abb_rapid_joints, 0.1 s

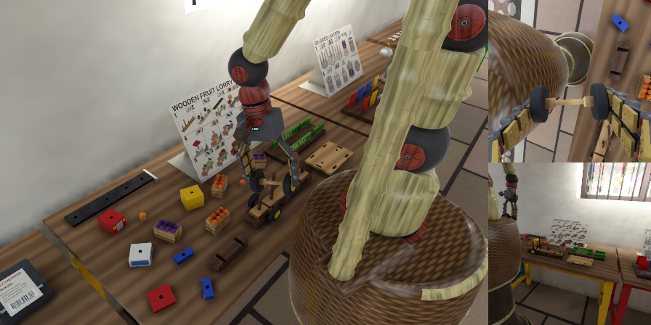R joints -31 -1 21 133 0 43 91, 251 134 314, -25 -15 -96, 83 47 -29, 103. Torso joints 383. Base. Camera -237 570 871, 64 -46 -62, -55 -83 4
MoveAbsJ [-30.9,-0.8,21.2,133.3,0.3,42.9,91.2], vmax, fine, tool0;
g_MoveTo 102.7;
Set_torso [383.1];
Set_base [0.0,0.0,0.0];

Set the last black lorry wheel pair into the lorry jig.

MoveAbsJ [-30.7,-0.7,21.1,133.4,0.5,43.9,89.8], vmax, fine, tool0;
g_MoveTo 93.1;
